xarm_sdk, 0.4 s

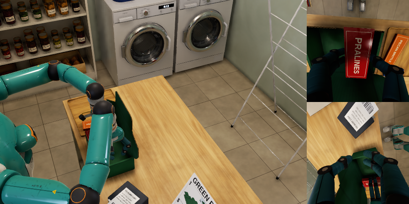R 462 -195 1075, 14 -1 -99, -95 28 -13, 25, tips 0 -22 145, 12 21 146, -12 20 146. L 457 43 974, -1 0 -100, 0 100 0, 51, tips 0 33 145, 12 -35 147, -12 -35 147. Base. Camera 249 -999 2044, 31 69 -65, 91 -41 0
right.set_servo_cartesian([462.2, -194.6, 1075.0, -172.4, 1.8, -106.0])
right.set_gripper_position(172)
right.move_thumb(0.0, -21.9, 145.1)
right.move_index(11.5, 21.0, 146.2)
right.move_middle(-11.5, 20.4, 146.2)
left.set_servo_cartesian([457.3, 43.3, 974.1, 179.8, -0.8, -179.8])
left.set_gripper_position(345)
left.move_thumb(0.0, 33.4, 145.1)
left.move_index(11.5, -34.8, 146.8)
left.move_middle(-11.5, -35.0, 146.8)
base.move(0.0, 0.0, 0.0)

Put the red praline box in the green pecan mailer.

right.set_servo_cartesian([462.1, -194.6, 1074.6, -172.5, 1.9, -106.0])
right.set_gripper_position(174)
right.move_thumb(0.0, -22.2, 145.2)
right.move_index(11.5, 21.3, 146.3)
right.move_middle(-11.5, 20.8, 146.3)
left.set_servo_cartesian([480.5, 32.4, 908.5, 180.2, -0.7, -180.3])
left.set_gripper_position(247)
left.move_thumb(0.0, -2.3, 130.5)
left.move_index(11.5, -3.7, 137.8)
left.move_middle(-11.5, -3.9, 137.9)
base.move(0.0, 0.1, 0.0)
